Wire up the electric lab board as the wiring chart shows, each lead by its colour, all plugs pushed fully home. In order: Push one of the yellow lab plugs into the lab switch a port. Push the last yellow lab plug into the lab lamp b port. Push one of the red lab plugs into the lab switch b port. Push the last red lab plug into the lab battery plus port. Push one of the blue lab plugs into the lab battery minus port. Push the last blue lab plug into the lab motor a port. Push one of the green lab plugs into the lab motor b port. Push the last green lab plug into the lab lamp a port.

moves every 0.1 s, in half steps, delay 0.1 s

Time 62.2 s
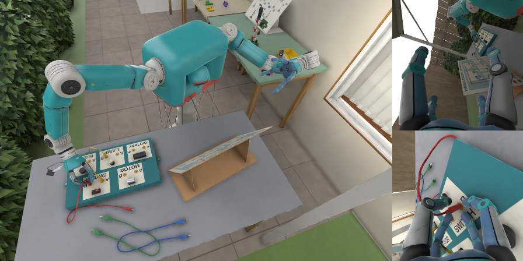C554 R387711329542573446510555583029t500476623i522500623m500520622r477500623e397610376 L589634418414507449456542580126t500573623i573500623m500427623r427500623e615675498

R478448526m500502501
R475424533m500498500
R475410533m500496499
R480410526e526450522
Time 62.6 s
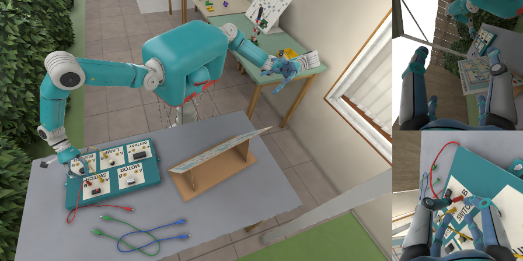C554 R383701334542573446510555583036t500477623i524500623m500526624r477500623e399602380 L589634418414507449456542580126t500573623i573500623m500427623r427500623e615675498

R487424516
R493456509m500499500
hold
hold
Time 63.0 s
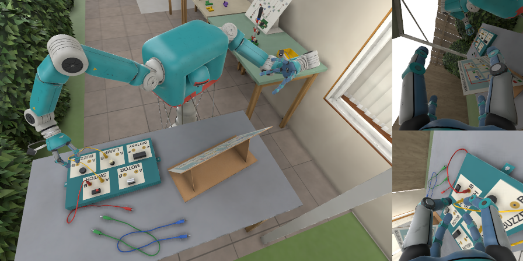C554 R380686338542573446510555583033t500477623i524500623m500524623r477500623e404593384 L589634418414507449456542580126t500573623i573500623m500427623r427500623e615675498

hold
R498498500
hold
hold
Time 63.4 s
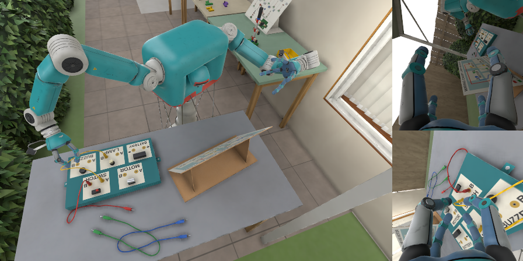C554 R380686338542573446510555583033t500477623i524500623m500523623r477500623e404594384 L589634418414507449456542580126t500573623i573500623m500427623r427500623e615675498

R500496500 L498496500
R500488500e495490505 L498486502e495494497
R498474502e492476512 L498472502e493482493
R498460502e490462514 L498460502e491468493
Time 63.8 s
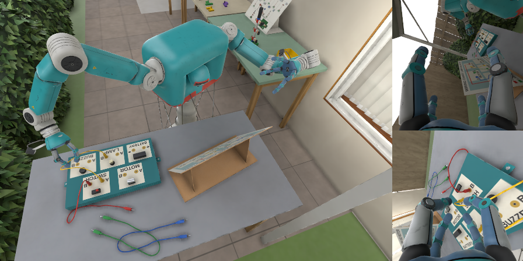C554 R380684338542573446510555583033t500477623i524500623m500523623r477500623e404593384 L589632418414507449456542580126t500573623i573500623m500427623r427500623e615675497

R500450500e491454516 L498450502e492458491
R500446500e493450517 L498444500e494454491
R498450500e492456514 L498450500e495458493
R498456502e491458510 L500456500e495460497
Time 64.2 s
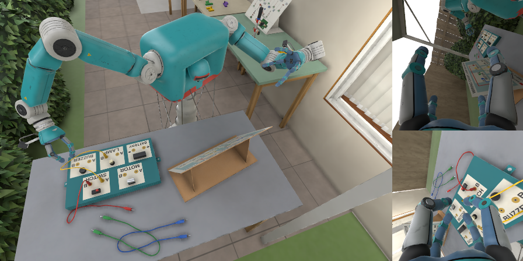C554 R380674338542573446510555583033t500477623i524500623m500523623r477500623e402583388 L588621418414507449456542580126t500573623i573500623m500427623r427500623e613666495

R500458500e491460508 L500458500e494460499
R500458500e491460508 L498458500e494462499
R500456500e491458510 L500458502e493462497
R498456502e491458510 L500456502e495460497
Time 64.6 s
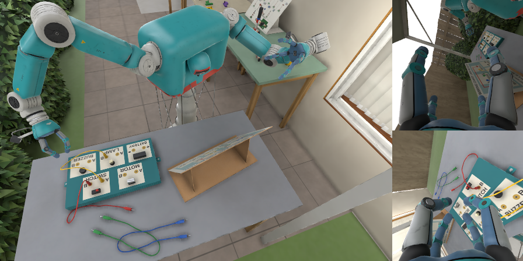C554 R380664338542573446510555583033t500477623i524500623m500523623r477500623e400571391 L588611418414507449456542580126t500573623i573500623m500427623r427500623e612655494

R498458502e491460510 L500458500e496460499
R500458502e491460510 L498460500e495462497
R500460500e490462510 L498462500e493464497
R500470500e487466506 L498470500e492468499
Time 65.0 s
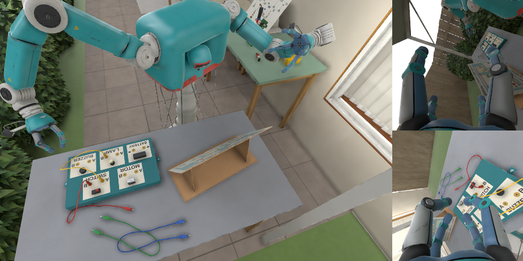C554 R380655338542573446510555583033t500477623i524500623m500523623r477500623e399562393 L588603418414507449456542580126t500573623i573500623m500427623r427500623e611647494

R500484500e487482506 L500484500e494484499
Re493496505
hold
hold
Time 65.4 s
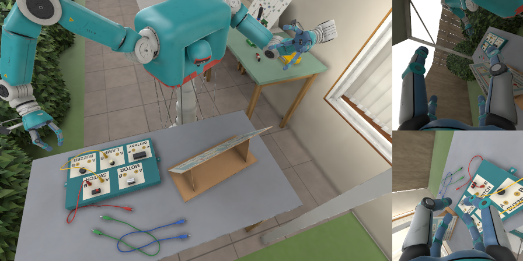C554 R380654338542573446510555583033t500477623i524500623m500523623r477500623e397560394 L588602418414507449456542580126t500573623i573500623m500427623r427500623e610645494

hold
R516498487504492499500
R536502472508482501500
R554510458514464500500
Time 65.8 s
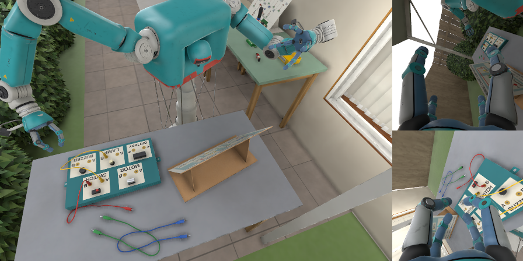C554 R382653336545574449507553584033t500477623i524500623m500523623r477500623e397560393 L588601418414507449456542580126t500573623i573500623m500427623r427500623e610645494

R565516450518446499500
R566528446518440499500
R568538446516440497500
R570548446511446496500
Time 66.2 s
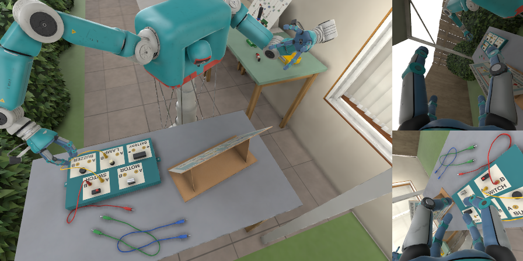C554 R396659326559578480474542587033t500477623i524500623m500523623r477500623e398567383 L589601418414507449456542580126t500573623i573500623m500427623r427500623e610645494

R570560446505456495500
R567572450499474492500
R563580455493490493500
R556588460491504495500
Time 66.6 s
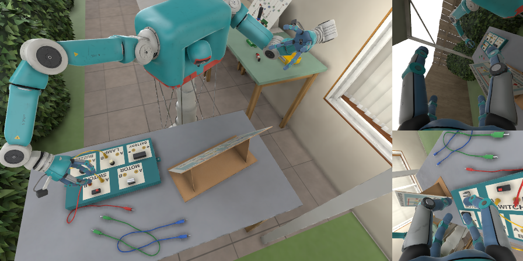C554 R411673315565576499453542578033t500477623i524500623m500523623r477500623e396586371 L589601417414507449456542580126t500573623i573500623m500427623r427500623e610645494

R549596465491514497500
R540602473494518499500
R531600479494518501500
R520584486496512501500
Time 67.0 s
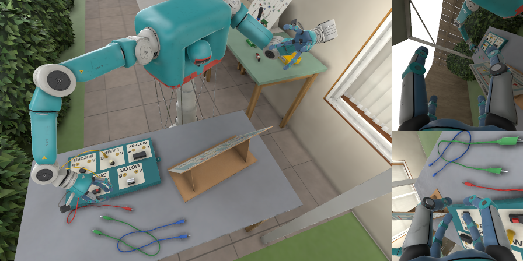C554 R422698307566574488462547580033t500477623i524500623m500523623r477500623e397607364 L589601418414507449456542580126t500573623i573500623m500427623r427500623e610644494

R511562492
R504532497
R500508500
hold
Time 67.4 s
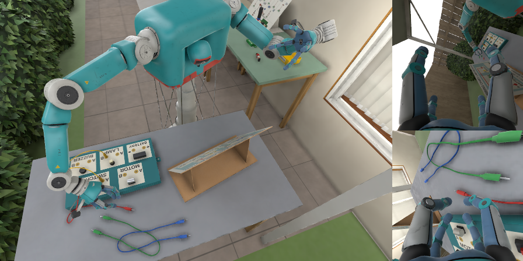C554 R424707306565574486463547580033t500477623i524500623m500523623r477500623e399614363 L589601417414507449456542580126t500573623i573500623m500427623r427500623e610644494

hold
hold
hold
R519516495
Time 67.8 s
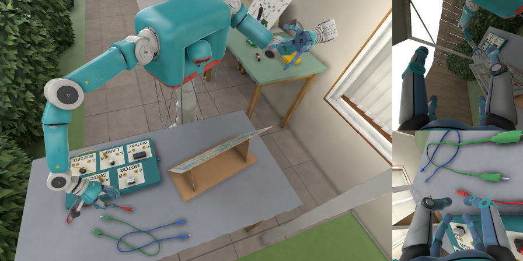C554 R424706306565574486463547580033t500477623i524500623m500523623r477500623e399614363 L589601418414507449456542580126t500573623i573500623m500427623r427500623e610644494

R539534489
R545544490500502498500
R537542492
R524534496500502500500
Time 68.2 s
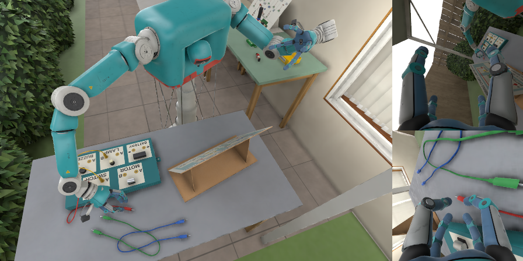C554 R431714304566574486464547580033t500477623i524500623m500523623r477500623e401620361 L589601417414507449456542580126t500573623i573500623m500427623r427500623e610644494

R512524498
R504516501
R500510500
R498504500
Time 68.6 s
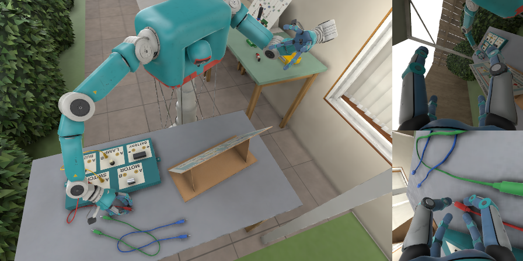C554 R434719303566574485464547581033t500477623i523500623m500523623r477500623e404626361 L589601418414507449456542580126t500573623i573500623m500427623r427500623e610644494

hold
R500502502
hold
Rt500504500i497500500m500497500r504500500
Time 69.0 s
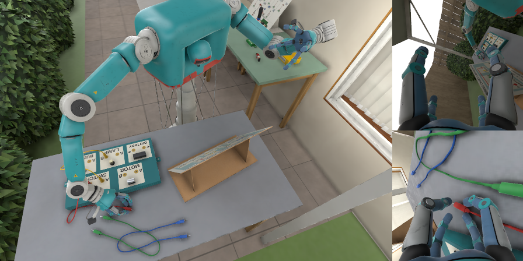C554 R434720303565574485464548580032t500477623i522500623m500522623r477500623e404627361 L589601418414507449456542580126t500573623i573500623m500427623r427500623e610644494

R501502504m500496500r505500500
R501504504t500504500i496500500
Rt500505500i497500501m500496501r505500500
R498502502i497500501m500497501r505500500
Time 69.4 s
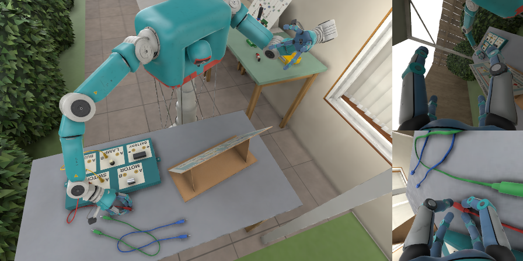C554 R434720303565574485464547580024t500481623i518500622m500518622r481500623e404627361 L589601418414507449456542580126t500573623i573500623m500427623r427500623e610644494

R498502502t500504500i497500501m500497501r505500500
R500502502t500505500i501500501m500501500r505500500
R500504502m500501500r505500500
Rt500505500i502500500r505500500
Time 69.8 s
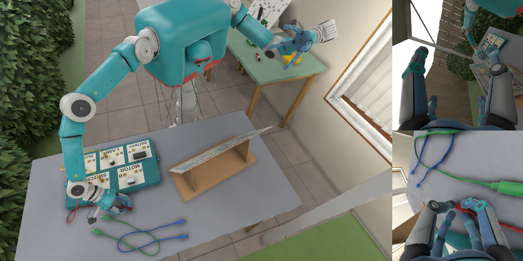C554 R434720304565574485464548580016t500486623i516500623m500516623r486500623e404628361 L589601418414507449456542580126t500573623i573500623m500427623r427500623e610644494

R500504502t500505500r505500500
Rt500505500r506500499
R500506502t500505500r506500500
Rt500505500r506500500
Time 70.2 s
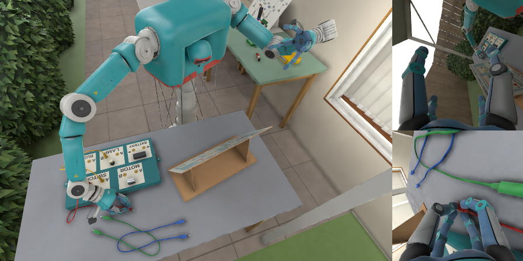C554 R434720303565574485464548580010t500492623i516500622m500516623r491500623e404628361 L589601418414507449456542580126t500573623i573500623m500427623r427500623e610644494

Rt500505500r506500500
Rt500503498i498500500m500497499r505500497
Rt500512491i484500492m500484491r518500486
R500504502t500520484i473500482m500472481r530500474
